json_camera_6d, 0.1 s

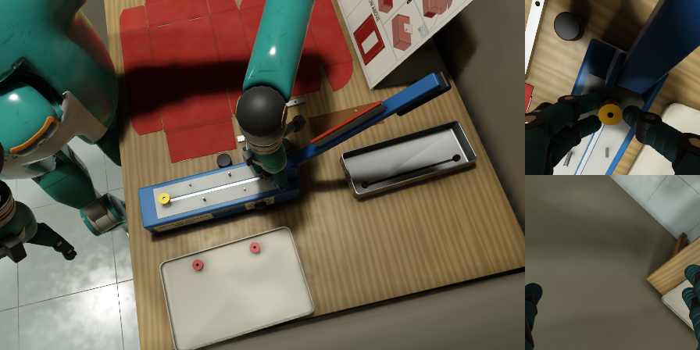R -335 146 543, -19 70 69, 54 -51 67, 126, tips 0 -75 146, 12 74 147, -12 74 147. L 12 -6 783, 6 35 93, 57 76 -32, 19, tips 0 18 145, 12 -18 146, -12 -18 146. Base. Camera 829, -5 -34 -94
{"right": {"position": [-0.335, 0.146, 0.543], "rotation": [-0.820, -0.499, 0.279, 0.539, -0.512, 0.669], "gripper": 0.126, "thumb": [0.000, -0.075, 0.146], "index": [0.012, 0.074, 0.147], "middle": [-0.012, 0.074, 0.147]}, "left": {"position": [0.012, -0.006, 0.783], "rotation": [0.821, -0.548, 0.159, 0.568, 0.757, -0.322], "gripper": 0.019, "thumb": [0.000, 0.018, 0.145], "index": [0.012, -0.018, 0.146], "middle": [-0.012, -0.018, 0.146]}, "base": [0.000, 0.000, 0.000]}

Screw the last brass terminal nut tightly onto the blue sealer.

{"right": {"position": [-0.335, 0.146, 0.543], "rotation": [-0.820, -0.499, 0.280, 0.540, -0.511, 0.669], "gripper": 0.126, "thumb": [0.000, -0.075, 0.146], "index": [0.012, 0.074, 0.147], "middle": [-0.012, 0.074, 0.147]}, "left": {"position": [0.013, -0.007, 0.783], "rotation": [0.570, -0.779, 0.262, 0.820, 0.519, -0.241], "gripper": 0.014, "thumb": [0.000, 0.014, 0.145], "index": [0.012, -0.014, 0.146], "middle": [-0.012, -0.014, 0.146]}, "base": [0.000, 0.000, 0.000]}
